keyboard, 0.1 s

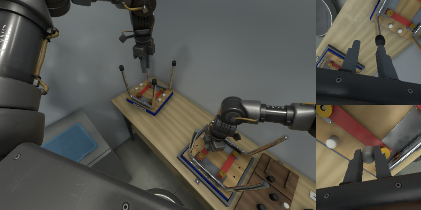R 260 636 258, 1 100 0, 10 0 -100, 20. L -58 343 524, 1 100 0, 34 0 94, 29. Base. Camera 753, 0 76 65, 100 0 0

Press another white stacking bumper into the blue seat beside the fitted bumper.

R> a8 f2 w8 x20
